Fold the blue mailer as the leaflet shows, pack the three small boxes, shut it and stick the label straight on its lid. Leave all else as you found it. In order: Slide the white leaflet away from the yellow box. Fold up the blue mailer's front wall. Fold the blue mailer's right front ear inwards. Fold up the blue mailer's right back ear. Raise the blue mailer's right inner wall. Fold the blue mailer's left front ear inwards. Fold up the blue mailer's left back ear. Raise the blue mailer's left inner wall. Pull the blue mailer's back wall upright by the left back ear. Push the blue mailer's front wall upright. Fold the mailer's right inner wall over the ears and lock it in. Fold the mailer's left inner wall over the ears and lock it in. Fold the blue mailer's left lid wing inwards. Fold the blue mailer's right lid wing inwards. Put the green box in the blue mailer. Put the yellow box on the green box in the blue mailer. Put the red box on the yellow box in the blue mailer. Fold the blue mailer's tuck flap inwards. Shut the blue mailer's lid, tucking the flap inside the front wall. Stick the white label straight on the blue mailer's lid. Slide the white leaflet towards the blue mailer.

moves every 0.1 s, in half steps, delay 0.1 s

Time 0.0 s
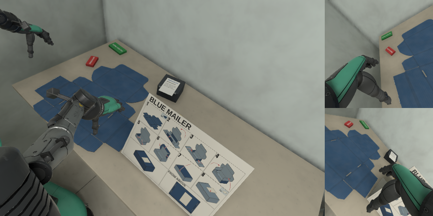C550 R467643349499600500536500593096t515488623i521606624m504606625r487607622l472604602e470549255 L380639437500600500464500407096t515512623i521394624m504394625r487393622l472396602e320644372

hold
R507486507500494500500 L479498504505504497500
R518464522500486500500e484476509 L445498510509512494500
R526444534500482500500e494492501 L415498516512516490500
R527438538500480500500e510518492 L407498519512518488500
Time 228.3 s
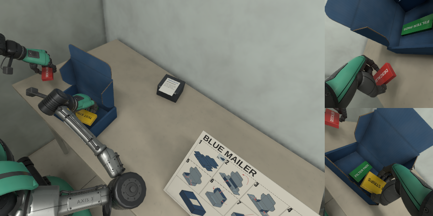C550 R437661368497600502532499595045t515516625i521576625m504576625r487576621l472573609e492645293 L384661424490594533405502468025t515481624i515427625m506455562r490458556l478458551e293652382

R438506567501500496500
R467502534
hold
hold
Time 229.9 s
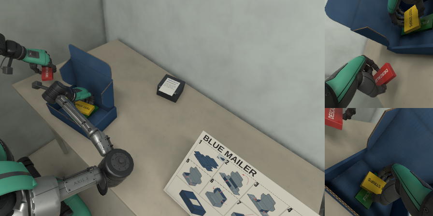C550 R429677389500600502532498595045t515516625i521576625m504576625r487576621l472573609e482649307 L384661424491594533405502468025t515481624i515427625m506455562r490458556l478458551e293652382

R500526500
R500520500e503502496
R500514500
R500508500
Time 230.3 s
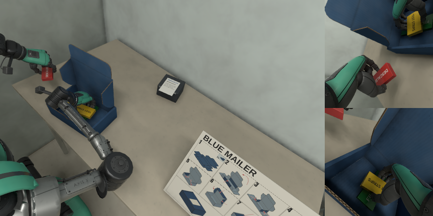C550 R429683389500600502532498595045t515516625i521576625m504576625r487576621l472573609e482651306 L384661424491594533405502468025t515481624i515427625m506455562r490458556l478458551e293652382

hold
hold
hold
Rt499506499i500497500m500498500r501499500
Rt500501500i500499500m500499500r500499500
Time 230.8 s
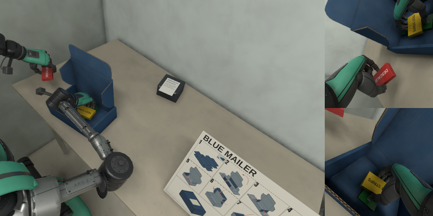C550 R429684389500600502532498595045t515516625i521576625m504576625r487576621l472573609e482651306 L384661424491594533405502468025t515481624i515427625m506455562r490458556l478458551e293652382

Rt500499500i500501500m500501500r500501500l500501500
Rt500499500i500502500m500502500r500502500l500502500
Rt500498500i500503500m500503500r500503500l500503500
Rt500498500i500503500m500503500r500503500l500504500
Rt500494500i500506500m500506500r500507500l500510500
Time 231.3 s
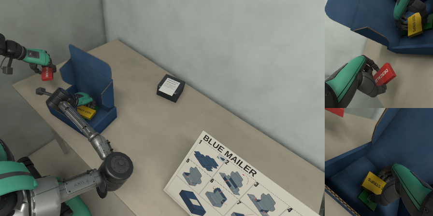C550 R429684389500600502532498595051t515513625i521579625m504579625r487579621l472575609e482651306 L384661424491594533405502468025t515481624i515427625m506455562r490458556l478458551e293652382

Rt500495500l501511500
Rt500497500i500504500m500504500
Rr500502500l500503500
Rl500501500
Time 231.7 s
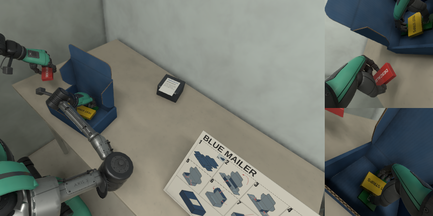C550 R429684389500600502532498595062t515508625i521585625m504585625r487585621l473587609e482651306 L384661424491594533405502468025t515481624i515427625m506455562r490458556l478458551e293652382

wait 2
R500480498
R498458498
R498444498
R497446495
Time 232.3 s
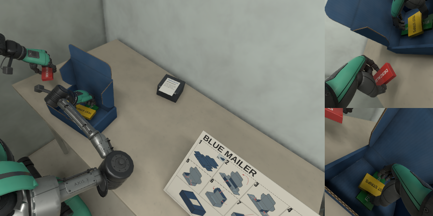C550 R429678389500600502532498595062t515508625i521585625m504585625r487586622l472588609e482649307 L384661424491594533405502468025t515481624i515427625m506455562r490458556l478458551e293652382

R495448493
R494450491
R491452484
R488452477e502476509
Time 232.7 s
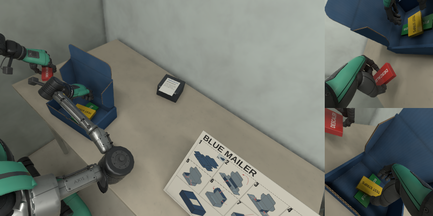C550 R428669387500600502532498595062t515508625i521585625m504585625r487586622l472588609e483646309 L384661424491594533405502468025t515481624i515427625m506455562r490458556l478458551e293652382

R488454467
R496456458498498500500
R511460443496494499500
R527460432494492501500
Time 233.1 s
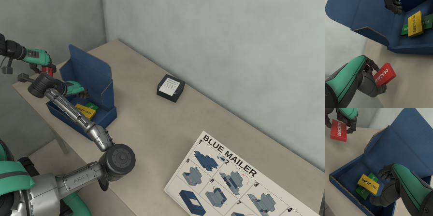C550 R427659379501600501530499595062t515508625i521585625m504585625r487586622l472588609e485642308 L384661424491594533405502468025t515481624i515427625m506455562r490458556l478458551e293652382

R544460421494488501500e547474436
R556460413492488500500e557460417
R562462410492486500500e552464402
R566466413492488500500
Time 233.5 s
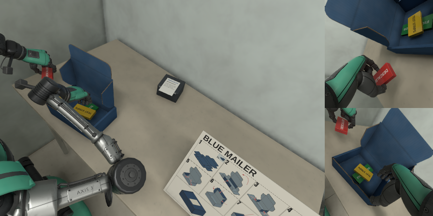C550 R437651362501600497523503597062t515508625i521585625m504585625r487586622l472588609e495636292 L384661424491594533405502468025t515481624i515427625m506455562r490458556l478458551e293653382

R571474420494488501500
R578486425496490501500
R586498435498492500500
R593506443500494500500
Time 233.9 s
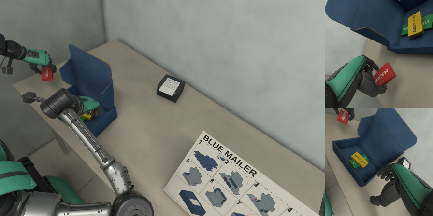C550 R453648347501600495516505599062t515508625i521585625m504585625r487586622l472588609e499635267 L384661424491594533405502468025t515481624i515427625m506455562r490458556l478458551e293652382

R597516450504496501500
R602524457506498501500
R606530459508500500500
R601528463506500499500
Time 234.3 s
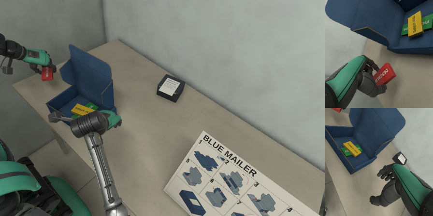C550 R470652339500600497514502599062t515508625i521585625m504585625r487586622l472588609e496632244 L384661424491594533405502468025t515481624i515427625m506455562r490458556l478458551e293652382

R566516474504500499500 L500498500
R528506491
hold
R500500500
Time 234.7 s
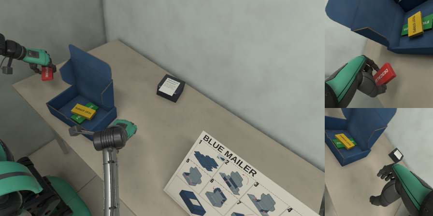C550 R481655335500600500514500599062t515508625i521585625m504585625r487586622l472588609e489622228 L384661424491594533405502468025t515481624i515427625m506455562r490458556l478458551e293652382

hold
hold
R498494500 L500492498
R498480500e500492502 L500478498502500500500e502486498
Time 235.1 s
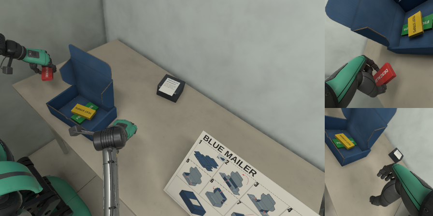C550 R481655335500600500514500599062t515508625i521585625m504585625r487586622l472588609e489622228 L384661424491594533405502468025t515481624i515427625m506455562r490458556l478458551e293652382

R498460500502500498500e498478502 L498460498e503470494
R498444498e496468501 L498444500502500498500e501452494
R496442497e498474508 L496442497e498446500
R500448500e498478510 L498448500e500448502
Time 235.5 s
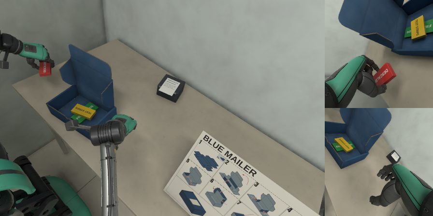C550 R481646335501600502514498599062t515508625i521585625m504585625r487586622l472588609e489619228 L384652424491594534405503468025t515481624i515427625m506455562r490458556l478458551e294647382

R502458502e498480508 L502458502e498452500
R502466500498500502500e497480506 L502464502e498456498
R500468500e495482507 L500468500e499458496
R500478500e493482503 L500478500500500502500e498462491
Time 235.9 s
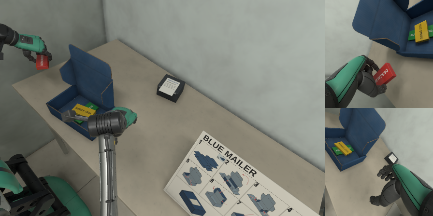C550 R481637335500600501514499599062t515508625i521585625m504585625r487586622l472588609e488614230 L384643424491594534405502468025t515481624i515427625m506455562r490458556l478458551e293637382

R500492500e494494501 L500492500
R500502500e497500504
L500506498498500500500
L502496500
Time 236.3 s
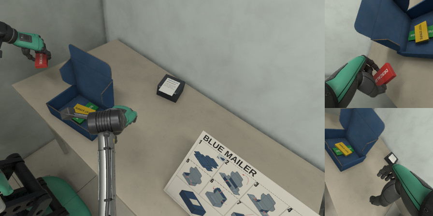C550 R481636335500600500514500599062t515508625i521585625m504585625r487586622l472588609e487613230 L384642424490594533405502468025t515481624i515427625m506455562r490458556l478458551e293632381

hold
L500494498
L510476482502510498500
L524452462503522496500
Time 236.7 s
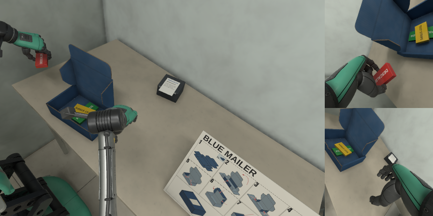C550 R481636335500600501514499599062t515508625i521585625m504585625r487586622l472588609e488613230 L385642424491594533405502468025t515481624i515427625m506455562r490458556l478458551e293632381

L537440448505530497500
L544442443503532496500
L554456441503528496500
L563468437499526496500
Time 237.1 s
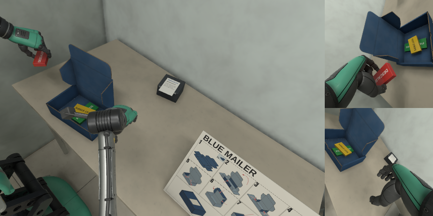C550 R481636335501600501514499599062t515508625i521585625m504585625r487586622l472588609e488612230 L393631414500593537401504488025t515481624i515427625m506455562r490458556l478458551e295627386

L574484435496522497500e556488546
L584492433496522497500
L591500432497522495500
L588506434497520495500
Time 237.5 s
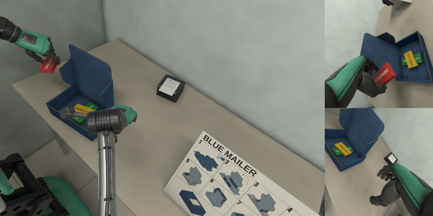C550 R481636335501600501514499599062t515508625i521585625m504585625r487586622l472588609e487612230 L408628400507593535400506504025t515481624i515427625m506455562r490458556l478458551e306624395

L577516440498520498500
L565528447498520500500
L553548459500518500500
L541566469500516500500
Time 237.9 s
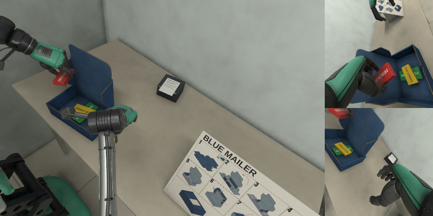C550 R481636335501600501514499599062t515508625i521585625m504585625r487586622l472588609e487612230 L424632389512594533402507517025t515481624i515427625m506455562r490458556l478458551e324631399

L528584481500516502500
R500500500 L516598489501516504500
L509606494501514504500
L507606495503514505500
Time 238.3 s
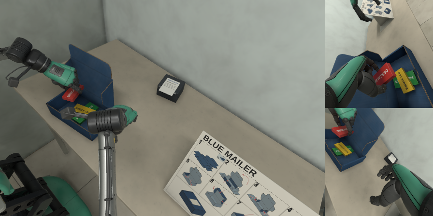C550 R481636335500600501514499599062t515508625i521585625m504585625r487586622l472588609e487612230 L429650385513594532404504528025t515481624i515427625m506455562r490458556l478458551e326637396

L505574497501510504500
L502534498
hold
hold
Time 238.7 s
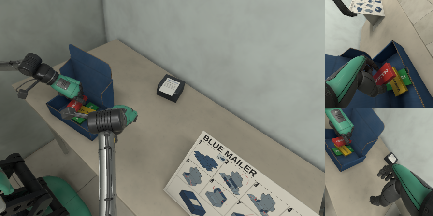C550 R481636335500600501514499599062t515508625i521585625m504585625r487586622l472588609e487612230 L430662385513594532406501533025t515481624i515427625m506455562r490458556l478458551e323641393

hold
L503512507
L508530514
L509540516
L509538514
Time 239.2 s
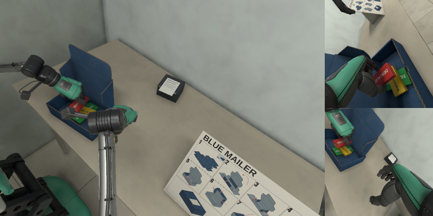C550 R481636335500600501514499599062t515508625i521585625m504585625r487586622l472588609e487612230 L432667387513594532406501533025t515481624i515427625m506455562r490458556l478458551e322642392

L508534510
L505532507
L503530505
L502528502
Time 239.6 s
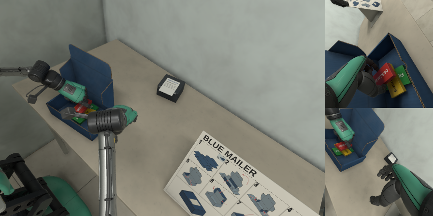C550 R481636335500600501514499599062t515508625i521585625m504585625r487586622l472588609e487612230 L433673389513594532406501533025t515481624i515427625m506455562r490458556l478458551e322643391

L502524502
L500518502
L500514500
L500514500
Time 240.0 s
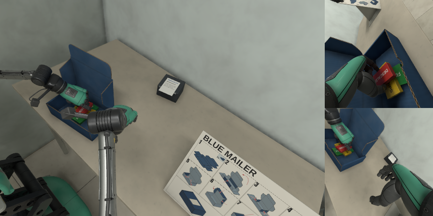C550 R481636335500600501514499599062t515508625i521585625m504585625r487586622l472588609e487612230 L433678389513594532406502533025t515481624i515427625m506455562r490458556l478458551e322644390

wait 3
Lt501494499i501506499
Lt499500500i500501500
Lt500501500i500499500
Lt500501500i500498500
Lt500502500i500498500
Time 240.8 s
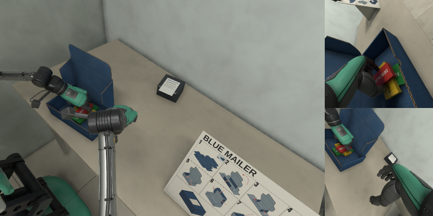C550 R481636335500600501514499599062t515508625i521585625m504585625r487586622l472588609e487612230 L433679389513594532406502533028t515483624i515425625m506455562r490458556l478458551e322645389

Lt500503500i500498500
Lt500506500i500494500m500501504r500500503l500501503
Li500494500m500501506r500501504
Lt500503500m500500507r501503504l501502506
Lm500500506r500501505l501501503
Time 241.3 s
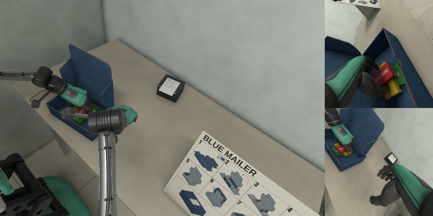C550 R481636335500600501514499599062t515508625i521585625m504585625r487586622l472588609e487612230 L433679389513594532406502533036t515488624i515419625m506456566r490458559l478459553e322645389

Lm500500505r500500504l500500503
Lm500500504r500499503l500500502
Lr500500502
Lm500500501r500500502
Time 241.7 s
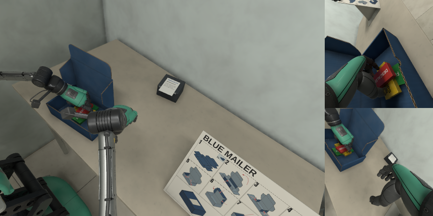C550 R481636335500600501514499599062t515508625i521585625m504585625r487586622l472588609e487612230 L433679389513594532406502533037t515489624i515418625m506456574r490460564l478460558e322645389

Ll501500501
L498496500
L498478498
L497456495l500501501
L496444491
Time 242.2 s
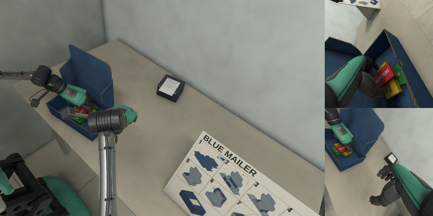C550 R481636335500600501514499599062t515508625i521585625m504585625r487586622l472588609e487612230 L433677389513594532406502533037t515489624i515418625m506456574r490460566l479460559e322645389

L492442486
L487446475
L482450468
L475454459
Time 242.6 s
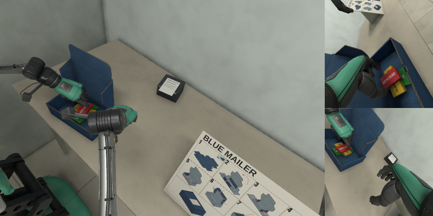C550 R481636335500600501514499599062t515508625i521585625m504585625r487586622l472588609e487612230 L431666385513594532406502533037t515489624i515418625m506456574r490460566l479461560e322642391

L474458456
L481474470
hold
L500498500
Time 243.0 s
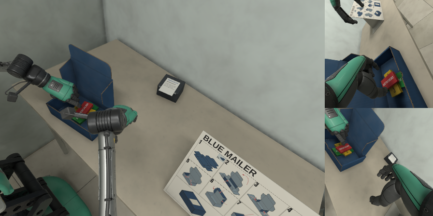C550 R481636335500600501514499599062t515508625i521585625m504585625r487586622l472588609e487612230 L427659378513594532406502533037t515489624i515418625m506456574r490460566l479461560e321641392

hold
hold
Li500498500m500500501
Lt500505501i501493501m499499512r500500503l500500501
Lt500513501i503488501m498489532r499499525l501502514
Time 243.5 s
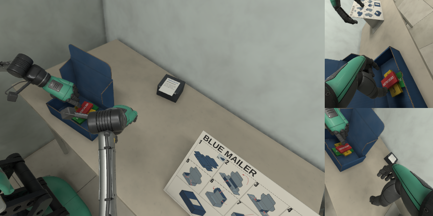C550 R481636335500600501514499599062t515508625i521585625m504585625r487586622l472588609e487612230 L427659378513594532406502533038t515489624i515417625m506456574r490460566l479461560e321640392

Lt500519499i505482499m498459546r497474550l499490538
Lt500517498i505487499m499446536r497444549l494458545
Li503491498m500457515r499444527l492436525
Li501496499m500478501r500465505l495451504
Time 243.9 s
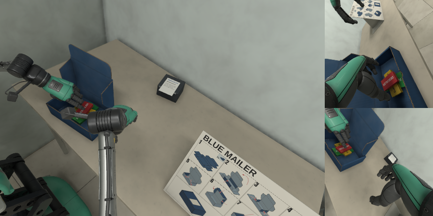C550 R481636335500600501514499599062t515508625i521585625m504585625r487586622l472588609e487612230 L427659378513594532406502533084t515508624i520398625m504420624r487434618l477449601e321641392

Lm500488499r500482498l500479495
Lm500493500l500491496
Rt500499500i500502500m500502500r500501500l500501500
R481488523504504499500t500493500i500507500m500507500r500507500l500506498 L488482512494492499500
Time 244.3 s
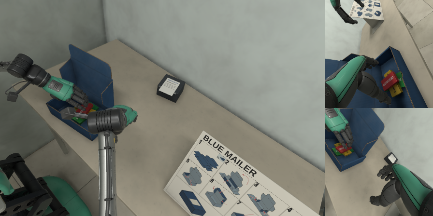C550 R481636335500600501514499599062t515508625i521585625m504585625r487586622l472588609e487612230 L427659378513594532406502533096t515512623i521394624m504394625r487394622l472398603e321641392

R455472552509508498500t500488500i500512500m500512500r500512500l500510496 L472458529484480497500
R434458577513510496500t500484499i500514500m500516500r500516500l500511495 L461442543478470496500
R429456584515510495500t500486498i500510500m500514500r500514500 L456438547476466495500
R429458582515510495500i500506499l500507497 L456436547476466495500
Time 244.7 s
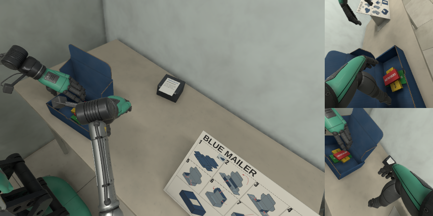C550 R474631344502600506518494598087t515496625i521598626m504598626r487598622l473596606e490620243 L422652383511596525403506522096t515512623i521394624m504394625r487394622l472397603e316637393

R429458580515510495500i500504499l499506497 L457436545476468495500
R429460580515510495500 L457438545474468495500
R429462580515510495500 L457442545474468495500
R427468582515512495500 L454450546474472495500
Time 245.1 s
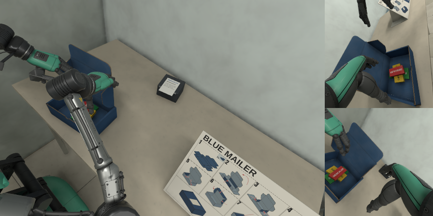C550 R458622363507598517525482595096t515488623i521605624m504606626r487607622l472604602e491624275 L412639392511599509401511495096t515512623i521394624m504394625r487394622l472397603e304626393

R427472582515514495500 L450458547473476493500e447466479
R425476581517514495500 L446470547471480490500e447488467
R425480581517514495500 L443482544469484490500e463524460
R423484583517514495500 L440494545470490488500
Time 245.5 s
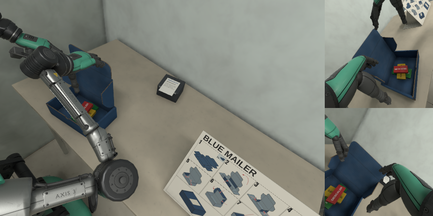C550 R446617377511596525532473591096t515488623i521606624m504606625r487607622l472604602e486622293 L403632400515599494403513478096t515512623i521394624m504394625r487394622l472397603e296622389

R423490583517516495500e446468589 L438506547468492486500
R423490583517516495500e447450581 L444524546468494486500
R423490583517516495500e440450576 L457538543468492488500
R443494560513510496500 L474556540469490492500
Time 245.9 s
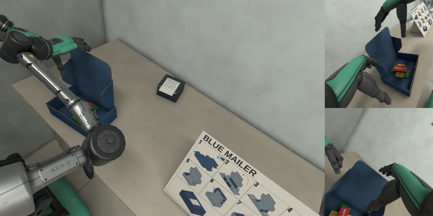C550 R431614394518592534541461583096t515488623i521606624m504606625r487607622l472604602e475615311 L392633408525593474407517468096t515512623i521394624m504394625r487394622l472397603e294634380

R474498528 L488570538471488494500
R499500504502502500500 L505588536472486497500
L520598532472484499500
L528606532471482501500
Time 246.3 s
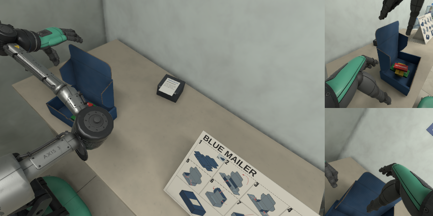C550 R423613402521590538544456578096t515488623i521606624m504606625r487607622l472604602e468611318 L390648416534583455411513457096t515512623i521394624m504394625r487394622l472397603e296643374

L528610532473480501500
L520582522482486500500
L510538510492492500500
hold
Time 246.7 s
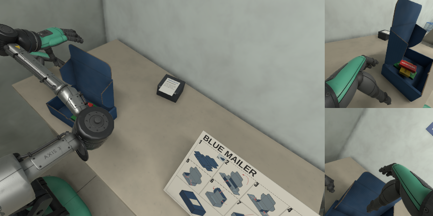C550 R423613403521590538544456578096t515488623i521606624m504606625r487607622l472604602e468612318 L394666421538574445416504447096t515512623i521394624m504394625r487394622l472397603e300647374

hold
hold
R519508530498498502500 L515514495
R537518560493498505500 L531530490
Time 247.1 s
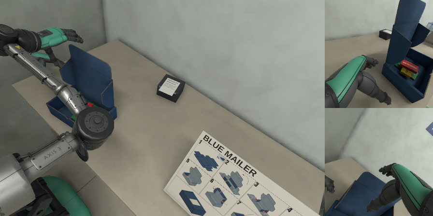C550 R423613402521590538544456578096t515488623i521606624m504606625r487607622l472604602e468612318 L395667421539574446416504445096t515512623i521394624m504394625r487394622l472397603e300647374

R545526572491500506500 L542540486
R541530563491500506500 L541538488
R531536549491498504500 L539536487
R521544537491498506500e493504505 L538534485
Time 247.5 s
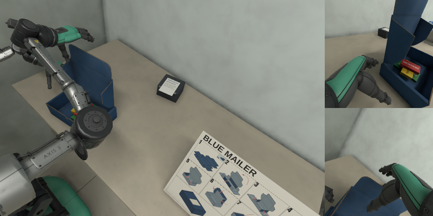C550 R431618414518593533545462581096t515488623i521606624m504606625r487607622l472604602e467612319 L402673419539574445416504446096t515512623i521394624m504394625r487394622l472397603e304650374

R514548523491500506500 L530526481
R509548514491500506500 L522516480
R505544507493500503500 L510508482
R503536505496500501500 L503504484
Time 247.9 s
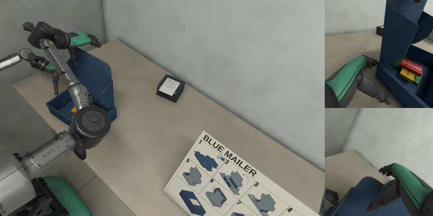C550 R434628420514596526546471584096t515488623i521606624m504606625r487607622l472604602e465615320 L409679415539574446416504446096t515512623i521394624m504394625r487394622l472397603e307653372

R502530502 L496500487
R500526500 L494500489
R498516500
hold
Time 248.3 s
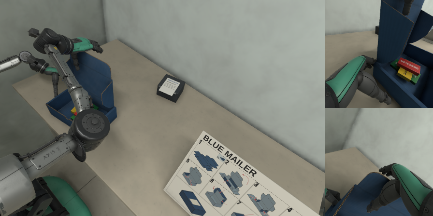C550 R434634420513596524546472584096t515488623i521606624m504606625r487607622l472604602e465617320 L408679413539574446416504445096t515512623i521394624m504394625r487394622l472397603e306653371

R500500500 Li501501500
hold
hold
L500498500
